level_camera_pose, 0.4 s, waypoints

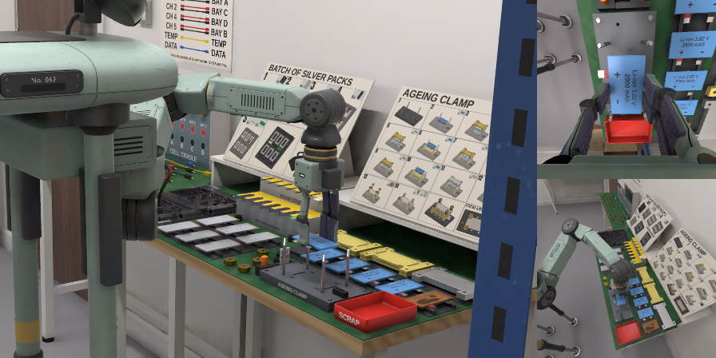R 113 507 1665, 0 100 0, 82 0 58, 47. Base. Camera 1424, 1 23 97, 100 -4 0
R528627666500600500582500558047 B500500500

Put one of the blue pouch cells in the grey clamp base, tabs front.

R528642666500600500579500561039
